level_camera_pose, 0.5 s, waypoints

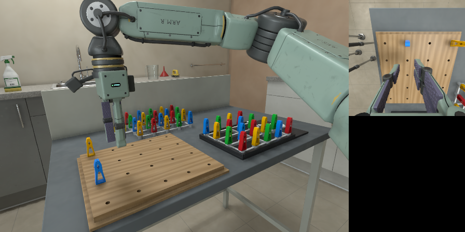R -136 156 405, 0 100 0, -50 0 87, 34. Camera 281, -1 27 96, 100 4 0
R466539351500600500450500587034

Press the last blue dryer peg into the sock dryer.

R454542345500600500450500586034
